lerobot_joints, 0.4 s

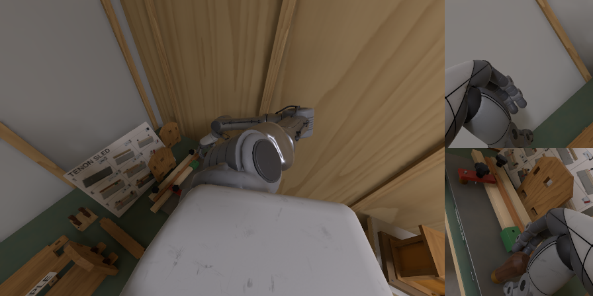R joints -49 60 24 108 93 -44 -46, 240 -646 927, -2 -1 -100, 94 35 -2, 44, tips 14 21 134, 26 81 135, 7 81 136, -10 43 71. L joints 44 48 -40 117 38 -55 35, 693 117 1202, 33 -23 -91, -75 52 -41, 32, tips 15 -27 134, 25 -75 135, 7 -74 135, -11 -75 131. Torso joints 891. Base. Head -81 46. Camera 65 -82 1591, 11 -69 -72, -99 -16 0
{"right_j1.pos": -49.1, "right_j2.pos": 59.5, "right_j3.pos": 24.1, "right_j4.pos": 107.7, "right_j5.pos": 92.9, "right_j6.pos": -43.9, "right_j7.pos": -45.8, "right_grip.pos": 43, "right_thumb_x.pos": 13.6, "right_thumb_y.pos": 20.5, "right_thumb_z.pos": 133.9, "right_index_x.pos": 25.6, "right_index_y.pos": 80.6, "right_index_z.pos": 135.4, "right_middle_x.pos": 6.6, "right_middle_y.pos": 81.2, "right_middle_z.pos": 135.6, "right_ring_x.pos": -10.3, "right_ring_y.pos": 43.1, "right_ring_z.pos": 70.8, "left_j1.pos": 44.4, "left_j2.pos": 47.9, "left_j3.pos": -40.1, "left_j4.pos": 117.3, "left_j5.pos": 37.9, "left_j6.pos": -54.9, "left_j7.pos": 34.7, "left_grip.pos": 31, "left_thumb_x.pos": 14.6, "left_thumb_y.pos": -26.7, "left_thumb_z.pos": 134.3, "left_index_x.pos": 24.6, "left_index_y.pos": -74.8, "left_index_z.pos": 135.1, "left_middle_x.pos": 6.8, "left_middle_y.pos": -74.3, "left_middle_z.pos": 135.0, "left_ring_x.pos": -11.4, "left_ring_y.pos": -75.2, "left_ring_z.pos": 131.1, "t1.pos": 890.6, "forward.pos": 0.0, "left.pos": 0.0, "turn_left.pos": 0.0, "pan.pos": -81.1, "tilt.pos": 45.8}

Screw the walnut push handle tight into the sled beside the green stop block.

{"right_j1.pos": -34.0, "right_j2.pos": 66.8, "right_j3.pos": 18.8, "right_j4.pos": 91.6, "right_j5.pos": 110.2, "right_j6.pos": -77.5, "right_j7.pos": -96.8, "right_grip.pos": 43, "right_thumb_x.pos": 13.7, "right_thumb_y.pos": 19.7, "right_thumb_z.pos": 133.7, "right_index_x.pos": 25.9, "right_index_y.pos": 80.8, "right_index_z.pos": 135.0, "right_middle_x.pos": 6.6, "right_middle_y.pos": 80.8, "right_middle_z.pos": 134.8, "right_ring_x.pos": -10.3, "right_ring_y.pos": 43.1, "right_ring_z.pos": 70.8, "left_j1.pos": 44.3, "left_j2.pos": 48.0, "left_j3.pos": -40.0, "left_j4.pos": 117.4, "left_j5.pos": 37.9, "left_j6.pos": -54.9, "left_j7.pos": 34.7, "left_grip.pos": 30, "left_thumb_x.pos": 14.9, "left_thumb_y.pos": -27.2, "left_thumb_z.pos": 134.3, "left_index_x.pos": 24.6, "left_index_y.pos": -74.8, "left_index_z.pos": 135.1, "left_middle_x.pos": 6.9, "left_middle_y.pos": -74.3, "left_middle_z.pos": 135.0, "left_ring_x.pos": -11.4, "left_ring_y.pos": -75.2, "left_ring_z.pos": 131.1, "t1.pos": 890.5, "forward.pos": 0.0, "left.pos": -0.1, "turn_left.pos": 0.0, "pan.pos": -81.0, "tilt.pos": 45.9}
